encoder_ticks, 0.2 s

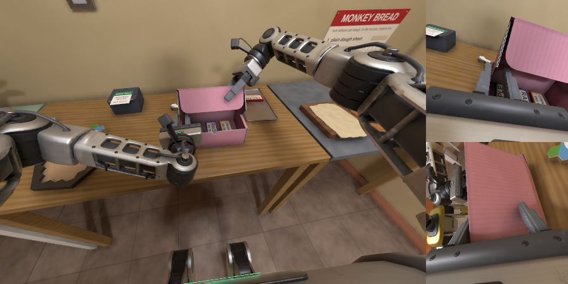R joints 90 20 -92 37 142 -96 -63, 550 -97 959, -32 70 -63, 91 4 -42, 79. L joints 78 22 -111 117 -13 -102 111, 498 54 918, 99 5 -9, 6 -100 4, 22. Torso joints 341. Base. Head -6 48. Camera 118 -8 1212, 66 -7 -74, -11 -99 0
3076,2280,999,2469,3665,960,1334,79,2938,2293,781,3383,1901,886,3308,22,341,0,0,2048,1979,2595

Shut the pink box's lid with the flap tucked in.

3074,2278,997,2465,3662,959,1332,79,2947,2306,751,3492,1889,824,3293,22,342,0,0,2048,1978,2594
